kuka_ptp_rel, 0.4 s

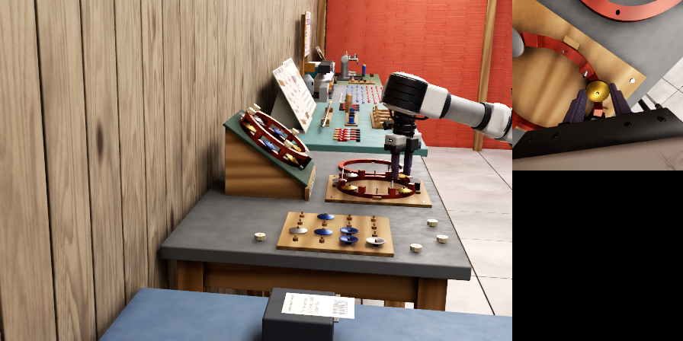R joints -20 106 91 126 77 80 -56, 521 -269 41, 0 -1 -100, -75 -66 0, 41. Torso joints 559. Base. Camera 797 1612 490, 8 -97 -23, -100 -9 1

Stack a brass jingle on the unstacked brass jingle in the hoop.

GRIP(54.2)
